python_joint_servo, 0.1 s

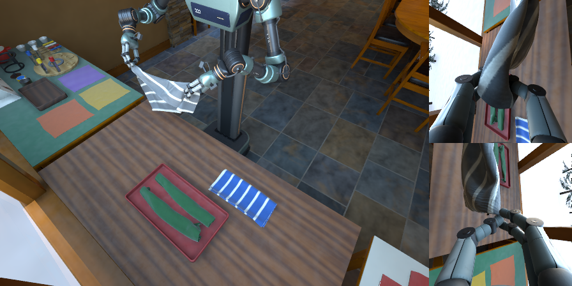R joints -7 47 131 62 -60 17, 480 -215 1143, 57 53 -63, 74 0 67, 0, tips 0 -3 143, 12 6 146, -12 3 145. L joints -2 26 131 52 -75 11, 484 166 1143, 55 -56 -62, -75 0 -67, 0, tips 0 5 143, 12 -7 145, -12 -7 145. Torso joints 873. Base. Camera 983 690 1724, -49 -38 -78, -61 79 0
right.servo_j([-0.130, 0.818, 2.279, 1.076, -1.050, 0.290])
right.gripper.move(0.000)
right.move_thumb(0.000, -0.003, 0.143)
right.move_index(0.012, 0.006, 0.146)
right.move_middle(-0.012, 0.003, 0.145)
left.servo_j([-0.041, 0.461, 2.285, 0.914, -1.317, 0.189])
left.gripper.move(0.000)
left.move_thumb(0.000, 0.005, 0.143)
left.move_index(0.012, -0.007, 0.145)
left.move_middle(-0.012, -0.007, 0.145)
torso.move(0.873)
base.move(0.000, 0.000, 0.000)

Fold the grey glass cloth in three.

right.servo_j([-0.161, 0.766, 2.325, 1.049, -1.113, 0.319])
right.move_thumb(0.000, 0.012, 0.134)
right.move_index(0.012, -0.009, 0.139)
right.move_middle(-0.012, -0.010, 0.139)
left.servo_j([-0.090, 0.602, 2.317, 0.980, -1.294, 0.289])
left.move_thumb(0.000, -0.008, 0.135)
left.move_index(0.012, 0.004, 0.139)
left.move_middle(-0.012, 0.005, 0.139)
